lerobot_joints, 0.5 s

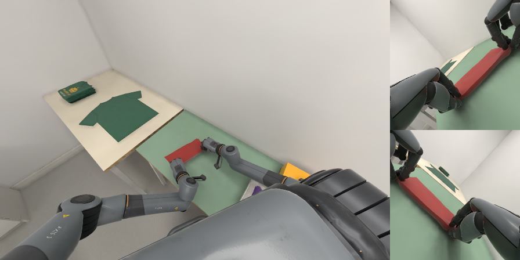R joints -10 43 -31 88 -56 0 87, 499 -238 28, 37 9 -92, 84 38 38, 0, tips 16 39 124, 24 54 125, 6 52 124, -13 42 58. L joints 43 15 -106 83 -15 -88 123, 447 -49 24, 38 9 -92, -92 -9 -39, 0, tips 16 -37 125, 24 -53 126, 6 -52 124, -13 -42 58. Torso joints 770. Base. Camera 121 -28 739, 59 -23 -78, -36 -93 0
{"right_j1.pos": -9.7, "right_j2.pos": 42.5, "right_j3.pos": -30.6, "right_j4.pos": 87.7, "right_j5.pos": -56.0, "right_j6.pos": -0.2, "right_j7.pos": 86.9, "right_grip.pos": 0, "right_thumb_x.pos": 15.7, "right_thumb_y.pos": 38.9, "right_thumb_z.pos": 123.8, "right_index_x.pos": 24.1, "right_index_y.pos": 53.6, "right_index_z.pos": 125.2, "right_middle_x.pos": 5.6, "right_middle_y.pos": 51.7, "right_middle_z.pos": 124.2, "right_ring_x.pos": -13.5, "right_ring_y.pos": 42.4, "right_ring_z.pos": 58.3, "left_j1.pos": 42.8, "left_j2.pos": 15.3, "left_j3.pos": -106.4, "left_j4.pos": 83.1, "left_j5.pos": -15.2, "left_j6.pos": -88.0, "left_j7.pos": 122.8, "left_grip.pos": 0, "left_thumb_x.pos": 16.1, "left_thumb_y.pos": -37.2, "left_thumb_z.pos": 124.5, "left_index_x.pos": 24.0, "left_index_y.pos": -52.9, "left_index_z.pos": 125.6, "left_middle_x.pos": 5.6, "left_middle_y.pos": -52.4, "left_middle_z.pos": 124.5, "left_ring_x.pos": -13.4, "left_ring_y.pos": -41.8, "left_ring_z.pos": 58.4, "t1.pos": 770.0, "forward.pos": 0.0, "left.pos": 0.0, "turn_left.pos": 0.0}

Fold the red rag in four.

{"right_j1.pos": 1.0, "right_j2.pos": 58.5, "right_j3.pos": -47.7, "right_j4.pos": 94.3, "right_j5.pos": -45.5, "right_j6.pos": -9.9, "right_j7.pos": 95.0, "right_grip.pos": 21, "right_thumb_x.pos": 16.9, "right_thumb_y.pos": 28.6, "right_thumb_z.pos": 123.9, "right_index_x.pos": 24.7, "right_index_y.pos": 64.8, "right_index_z.pos": 124.1, "right_middle_x.pos": 5.6, "right_middle_y.pos": 65.3, "right_middle_z.pos": 124.1, "right_ring_x.pos": -13.4, "right_ring_y.pos": 40.8, "right_ring_z.pos": 66.1, "left_j1.pos": 43.6, "left_j2.pos": 18.5, "left_j3.pos": -103.0, "left_j4.pos": 89.6, "left_j5.pos": -11.4, "left_j6.pos": -87.5, "left_j7.pos": 118.9, "left_grip.pos": 21, "left_thumb_x.pos": 17.0, "left_thumb_y.pos": -28.5, "left_thumb_z.pos": 123.1, "left_index_x.pos": 25.4, "left_index_y.pos": -66.0, "left_index_z.pos": 124.2, "left_middle_x.pos": 5.6, "left_middle_y.pos": -65.4, "left_middle_z.pos": 123.8, "left_ring_x.pos": -13.3, "left_ring_y.pos": -40.2, "left_ring_z.pos": 66.2, "t1.pos": 770.1, "forward.pos": 0.0, "left.pos": 0.0, "turn_left.pos": 0.0}
